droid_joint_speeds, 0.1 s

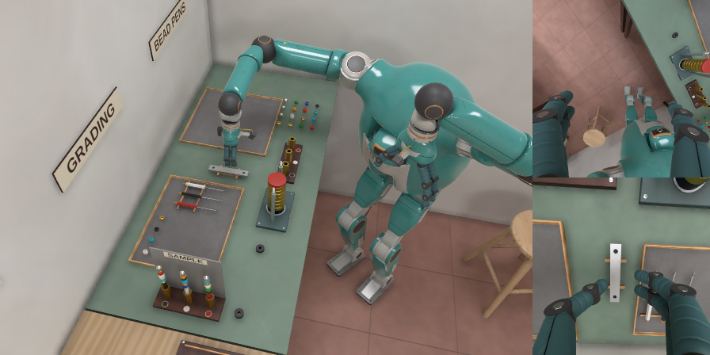R joints 85 82 -64 96 94 -86 -8, 506 -361 109, 0 1 -100, 74 68 0, 35, tips 0 -27 146, 12 26 147, -12 26 147. L joints 143 72 -80 87 -56 115 -36, 431 218 444, 0 0 -100, 0 -100 0, 126, tips 0 75 145, 12 -74 147, -12 -74 147. Torso joints 435. Base. Camera 1127 515 1222, -44 -49 -75, -76 65 2

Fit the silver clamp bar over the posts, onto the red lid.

[-0.17, -0.01, -0.06, -0.15, -0.11, 0.17, 0.14, 0.71, 0.000, 0.000, 0.000, 0.000, 0.000, 0.000, 0.000, 0.000, 0.000, 0.00, 0.00, 0.00, 0.00, 0.00, 0.00, 0.00, 0.00, 0.000, 0.000, 0.000, 0.000, 0.000, 0.000, 0.000, 0.000, 0.000, 0.000, 0.000, 0.000, 0.00]
